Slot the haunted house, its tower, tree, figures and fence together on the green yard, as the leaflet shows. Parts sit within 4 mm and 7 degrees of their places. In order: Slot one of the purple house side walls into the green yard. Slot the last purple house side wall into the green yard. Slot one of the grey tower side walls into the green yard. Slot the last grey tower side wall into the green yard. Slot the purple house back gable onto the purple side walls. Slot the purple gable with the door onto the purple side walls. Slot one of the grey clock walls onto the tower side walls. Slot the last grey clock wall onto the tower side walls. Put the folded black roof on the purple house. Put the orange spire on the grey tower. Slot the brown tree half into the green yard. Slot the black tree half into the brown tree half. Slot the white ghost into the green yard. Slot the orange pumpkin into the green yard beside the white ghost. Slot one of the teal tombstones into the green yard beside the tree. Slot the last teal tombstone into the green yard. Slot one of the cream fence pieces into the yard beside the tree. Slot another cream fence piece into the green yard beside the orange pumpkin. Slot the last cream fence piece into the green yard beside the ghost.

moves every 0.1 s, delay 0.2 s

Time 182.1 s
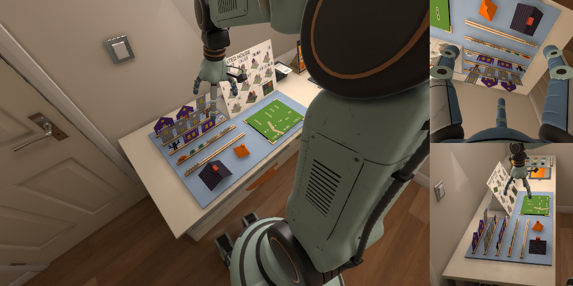C554 R499593365500600501410500456142t500418647i571541647m429541647e532508287

hold
B501498502
B503493506
B506486513
B508480519
B511475524
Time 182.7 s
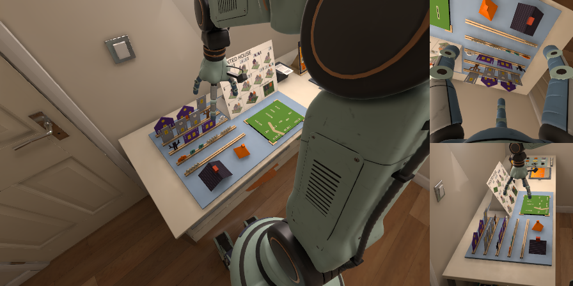C554 R500593366500600501410501456142t500418647i571541647m429541647e533508287

B513470527
B514467530
B514467531
B514467531
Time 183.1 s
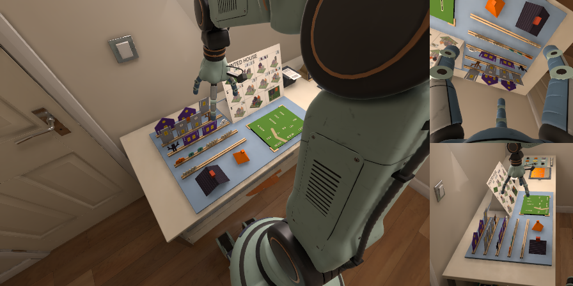C554 R499593366500600501410500456142t500418647i571541647m429541647e532508287

B514469530
B513473527
B510477522
B507482516
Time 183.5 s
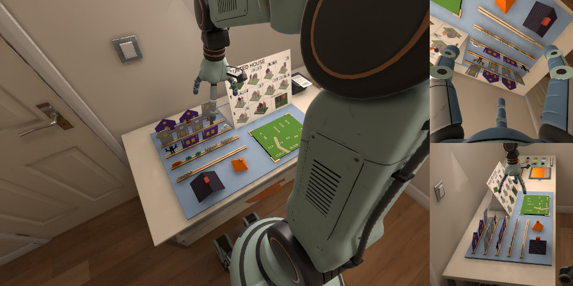C554 R499593365500600501410500456142t500418647i571541647m429541647e531508286

B504489510
hold
hold
hold
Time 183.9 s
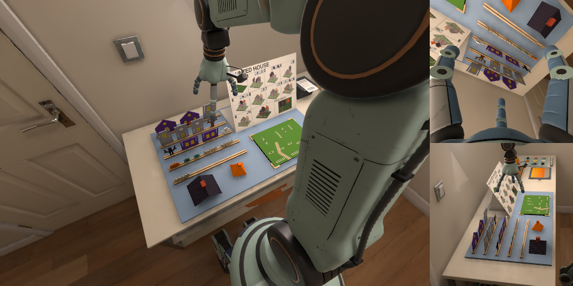C554 R499593365500600501410500456142t500418647i571541647m429541647e531508286

hold
hold
hold
hold
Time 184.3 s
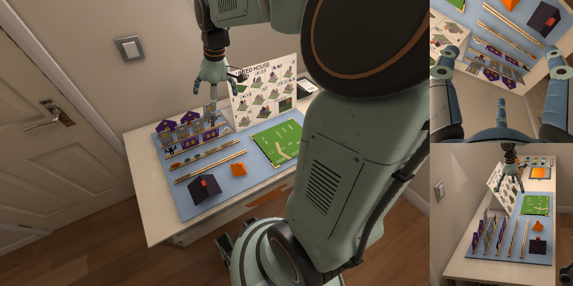C554 R499593365500600501410500456142t500418647i571541647m429541647e532508287

R500499500500501500500t500505500i495497500m505497500
R500499501500502500500t500512500i490494500m510494500
R500501501500503500500t500511500i490494500m510494500
R499503501499505500500t500509499i491495499m509495499
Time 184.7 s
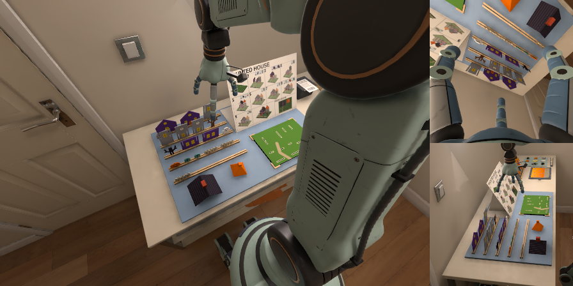C554 R499593366500600501409500458135t500424647i565537647m435537647e532508287

R499505502499507500500t500506500i491495500m509495500
R499507503500509500500t500505500i490495500m510495500
R499509503500510500500t500506500i490494500m510494500
R499510503500510500500t500507500i490494500m510494500
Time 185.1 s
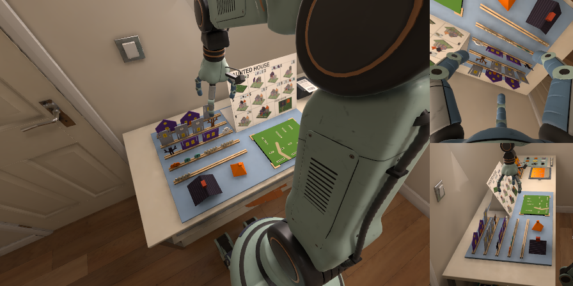C554 R499595366500600500406500467110t500435647i553531647m447531647e531509288

R499510504500511500500t500508500i490494500m510494500
R499510504500511500500t500508500i490494500m510494500
R499511503500510500500t500508500i490494500m510494500
R499511503500510500500t500509500i490494500m510494500
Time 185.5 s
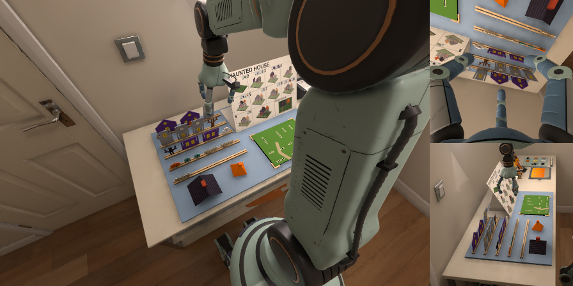C554 R499599368500600500402500483085t500444647i541524647m459524647e530510291

R499511503500511500500t500509500i489494500m511494500
R499511503500511500500t500511500i489494500m511494500
R499511503500511500500t500512500i489494500m511494500
R499511504500511500500t500512500i490494500m510494500
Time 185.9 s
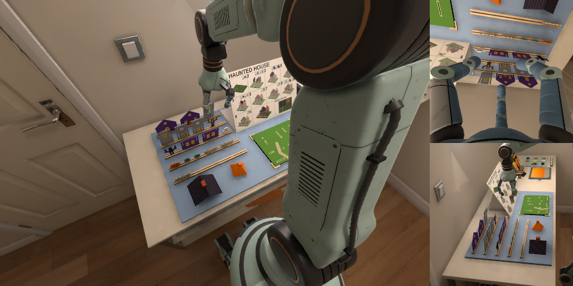C554 R498604369500600500400500499058t500456647i528516647m472516647e529511293

R499512504500510500500t500512500i495497500m505497500
R498512503500510500500t500513500i496498500m504498500
R498511503501511500500t500507500i498499499m502499499
R499511503501511500500t500507497i488493495m512493495
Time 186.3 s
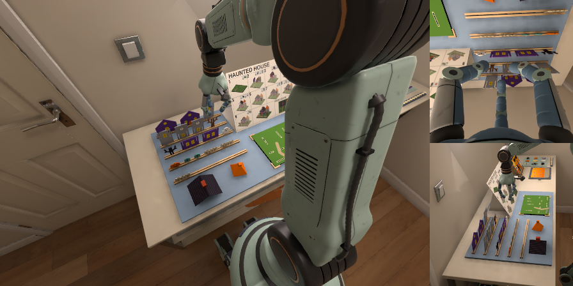C554 R498609371500600500401500515034t500472647i520512647m480512647e528513296

R499511503500510500500t500504500i499499500m501499500
R499512504500510500500t500507498i493496497m507496497
R498512504500511499500t500513495i487493493m513493493
R497512503500511499500t500500501i504502502m496502502
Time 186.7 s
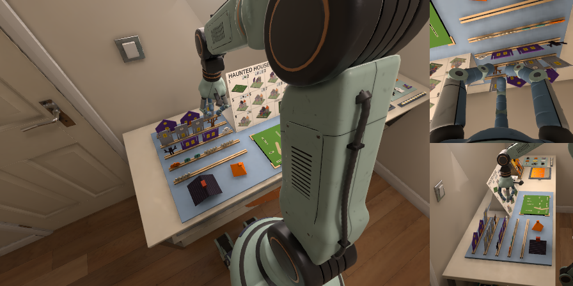C554 R497614372500600500405499530020t500479646i514508645m486508645e527514299

R497511503500510500500
R499511503500510500500
R500512503500511500500
R499512503500511500500t500499500i502501500m498501500
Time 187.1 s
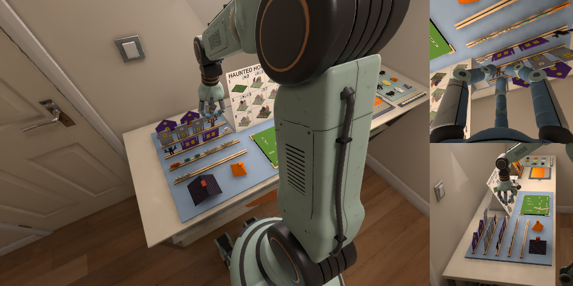C554 R496620374500600500411500545023t500480646i516509647m484509647e526516302

R499512504500511500500
R499512504500510500500
R499512503500510500500
R499512503501511500500
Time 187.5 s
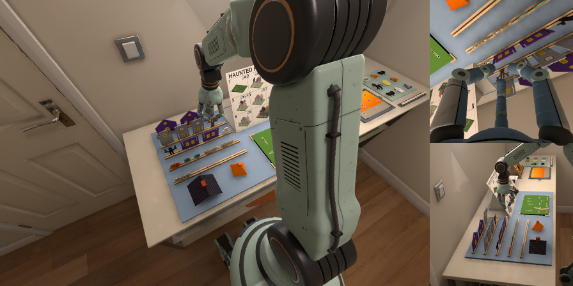C554 R496625375500600500419500559026t500479646i518510647m482510647e524519305

R499512503500511500500
R499512503500510500500
R499513504500510500500
R499513503500511500500
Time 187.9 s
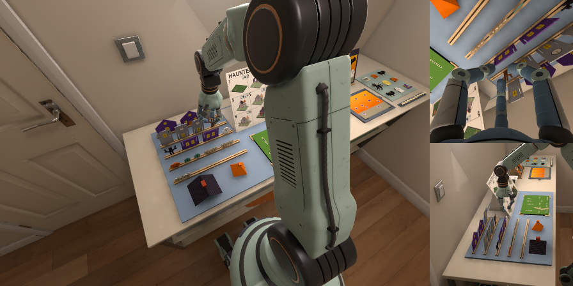C554 R495630377500600500430500571026t500479646i518510647m482510647e523521308

R499513504500511500500
R499513504500510500500
R500513503500510500500
R500512503501510500500
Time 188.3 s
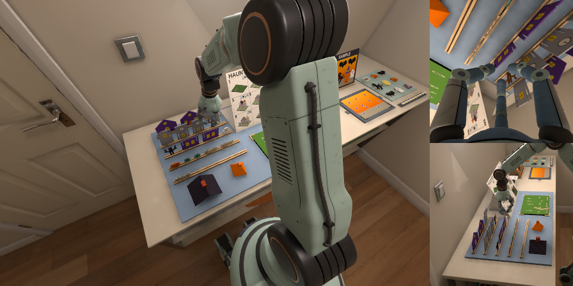C554 R495636378500600499443501582026t500479646i518510647m482510647e522524312

R499512503501510500500
R499512502500509500500
R499511502500505500500
R500511501
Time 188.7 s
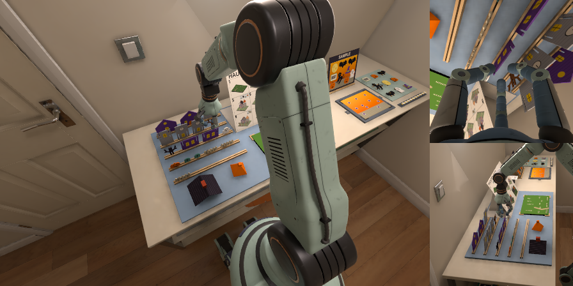C554 R495641380500600500455500589026t500479646i518510647m482510647e521526315

R500508500
R500505499
hold
hold
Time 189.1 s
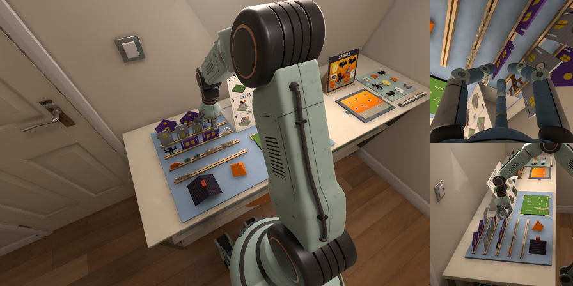C554 R495645380500600500456500590026t500479646i518510647m482510647e520528316

hold
R498511502499500499500t500505500i496498500m504498500
R497522504497500499500
R498523503t500505500i496498500m504498500
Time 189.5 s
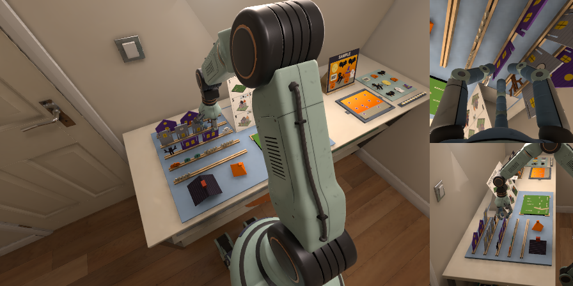C554 R494647380501600500456501590025t500480646i518510647m482510647e519529318

R500516501t500505500i495497500m505497500
R500508499t500505500
Rt500505500i495497500m505497500
R500500500t500505500i495497500m505497500
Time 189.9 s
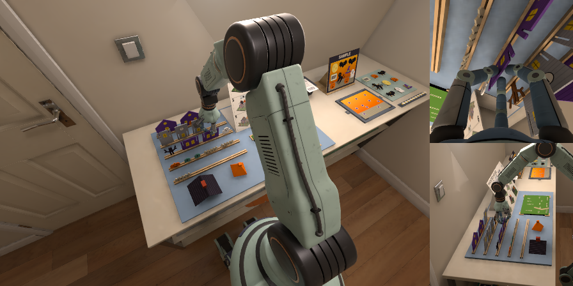C554 R494654381501600497456503590012t500487647i512507647m488507647e518534321

Rt500501500i495497500m505497500
Rt500499499i495497499m500500499
R500499500t500502499i498498499m502498499
R500493500t500514494i487492491m514491491
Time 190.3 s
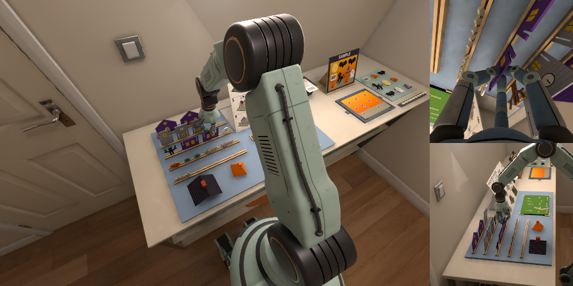C554 R494654380501600497456503590005t500488647i508505647m492505647e518534321

R501485500t500524486i476485479m527484479
R506474499500496500500t500530479i468480469m532480469
R513466499500491500500
R520470498500487500500t500527481i469481470
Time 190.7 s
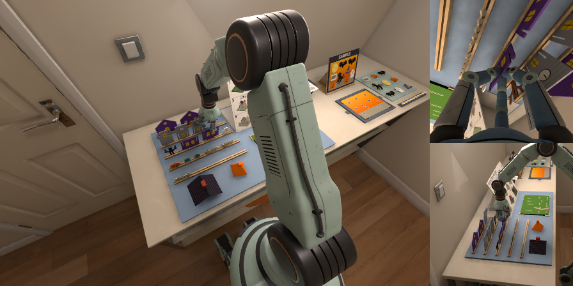C554 R495648380501600498454502589000t500492646i505504646m495504645e520530318

R526480498500484500500
R528488498500482500500
R528493498500481500500
R527496498500481500500
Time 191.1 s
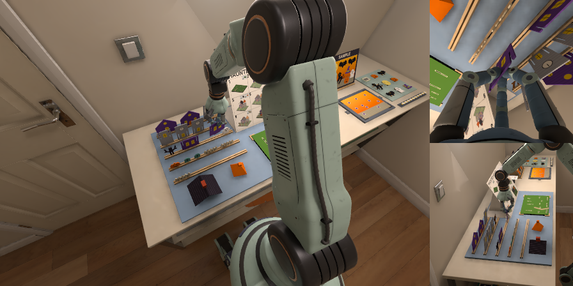C554 R505638379501600498435502576000t500492646i505504645m495504645e525523313

R527498498500482500500
R528500497500482500500
R528501498500482500500
R527503498500482500500
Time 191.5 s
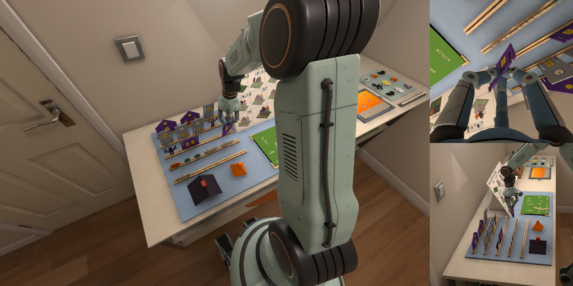C554 R518637378501600499416502555000t500492646i505504645m495504645e530521311

R527503498500481500500
R528504498500481500500
R528504498501482501500
R528504497500482501500
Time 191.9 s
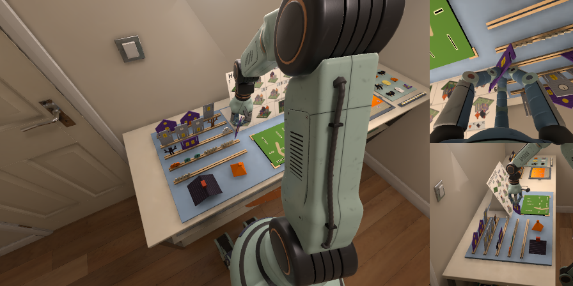C554 R530638377501600500404501529000t500492646i505504645m495504645e535520310

R528504498500481500500
R527505498501481500500
R527505498501481500500
R528505498500482500500
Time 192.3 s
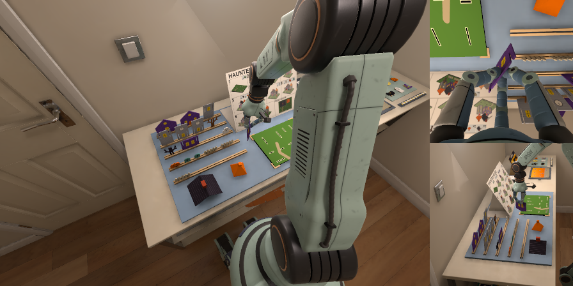C554 R542640376500600500400500502000t500492646i505504645m495504645e539519310

R528506498500482500500
R528506498500481500500
R526507498500482500500
R523508498500484500500
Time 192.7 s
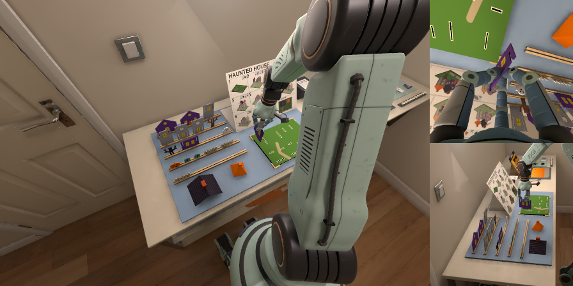C554 R554642375500600501403500474000t500492646i505504645m495504645e544520312

R519510498501487500500
R511511499501493500500
R504511500
hold
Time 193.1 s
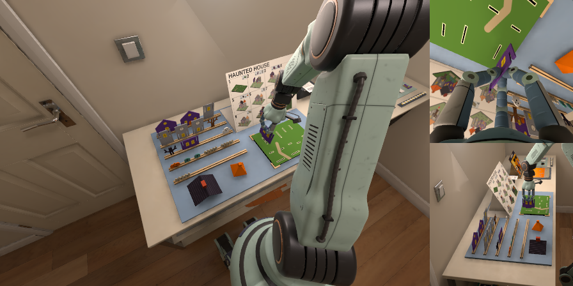C554 R562647374499600501410500457000t500492646i505504645m495504645e548522314

R500502500500500499500
hold
hold
R502505502501500499500
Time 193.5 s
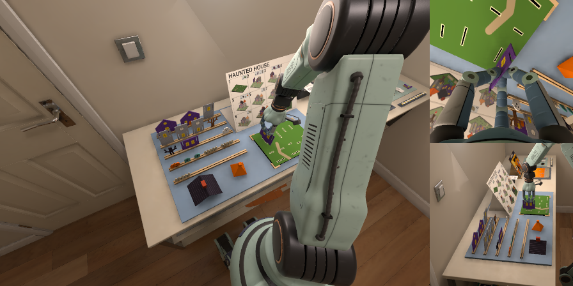C554 R563648374500600501410501456000t500492646i505504645m495504645e548522315

R504510504
R504509503501500499500
R502505501
R500503500
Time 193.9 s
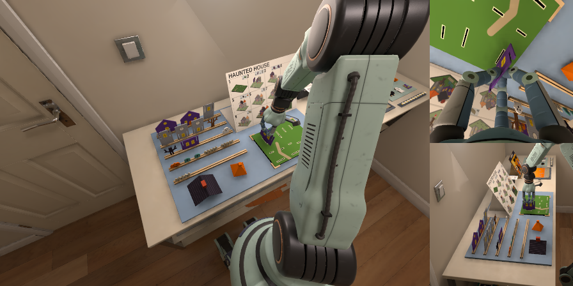C554 R564651375501600502410502456000t500492646i505504645m495504645e549524317

R500504500
R500505500
R500505500
hold
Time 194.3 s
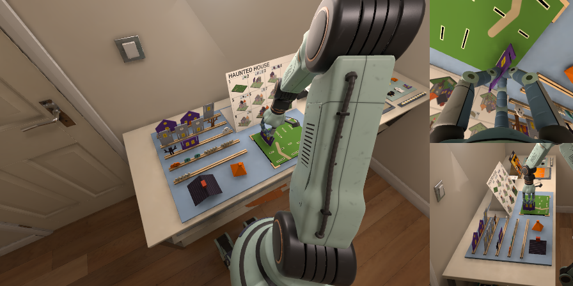C554 R564653375501600503410502456000t500492646i505504645m495504645e549525318

R500501500
R500501500
hold
Rt500521486i475485479m524485479
R501501500t500508496i491494494m509494494
R502500501t500499500i501500500m499500500
R503500502t500497500i503501500m498501500
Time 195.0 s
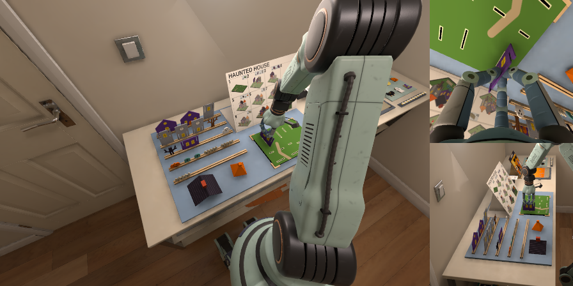C554 R564654375501600503410502456000t500492646i505505646m495505645e549525318

R504501502t500496500i504502500m496502500
Rt500489499i510505500m490505500
R502499501t500489500m490504501
R501493500t500494500i507503501m492503501
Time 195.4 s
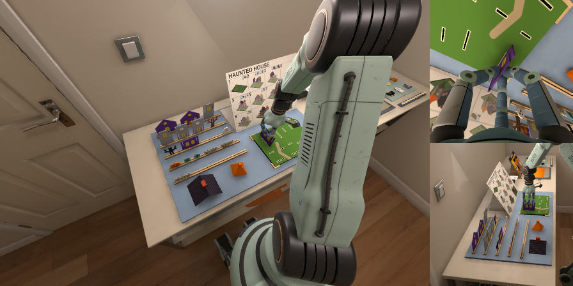C554 R565654376501600503410502456008t500487646i509507646m492506646e549526319

R500486500i504501501
R498480499500501500500
R493475499500503500500
R481473498500509500500
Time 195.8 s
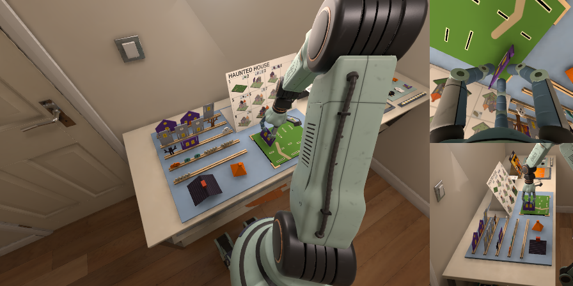C554 R566650376502600503410502457026t500478646i517510647m482510647e549523315

R469473497499515500500
R462480496499517500500
R460488496500518501500
R459494496500519501500
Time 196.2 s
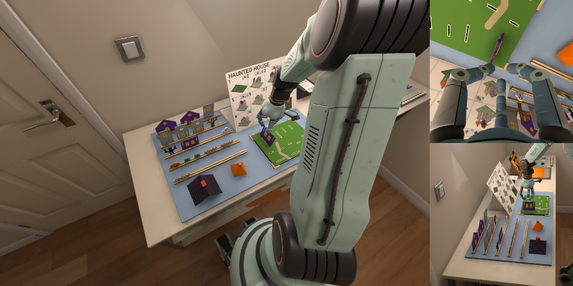C554 R556638375502600502404502472026t500479646i518510647m482510647e543518308

R460497496500519501500
R460500496500519501500
R460501497500520501500
R460502497499520500500
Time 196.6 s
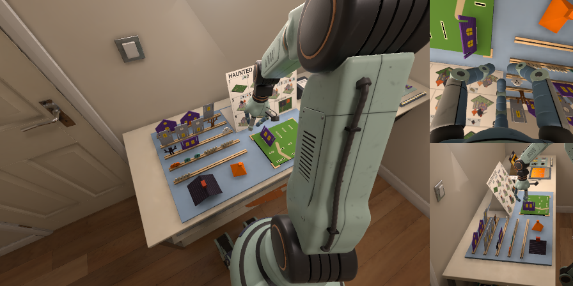C554 R538636374502600502400502500026t500479646i518510647m482510647e537516306

R460503496499519500500
R460505496500519501500
R460505496500519501500
R461505497500519501500
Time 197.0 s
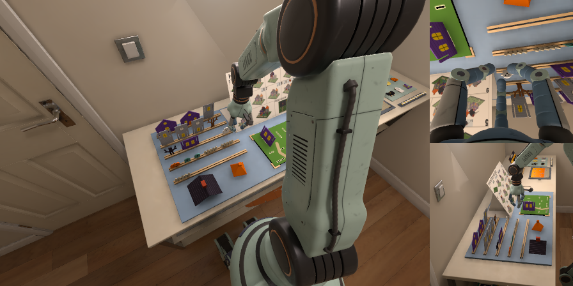C554 R520637372502600501404501529026t500479646i518510647m482510647e531518306

R460505497500519501500
R460506496500520501500
R460505497500519501500
R460506497500519501500
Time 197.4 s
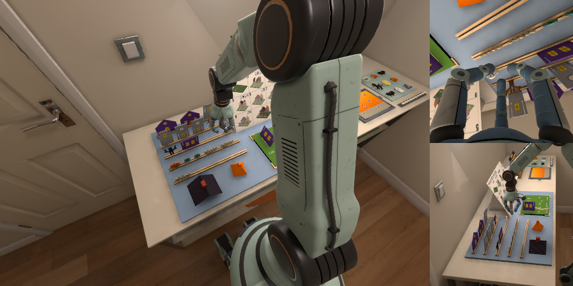C554 R502639371501600501416501555026t500479646i518510647m482510647e524520308

R460506497501519501500
R460507496501519501500
R461508496500519501500
R464508497500517501500
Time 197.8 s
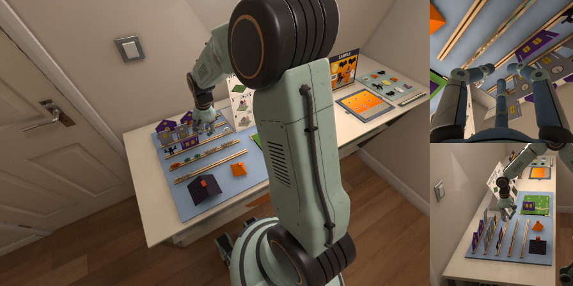C554 R484642370501600501436499577026t500479646i518510647m482510647e516524310

R470509498500515501500
R482510499500509501500
R494511499
R500506500
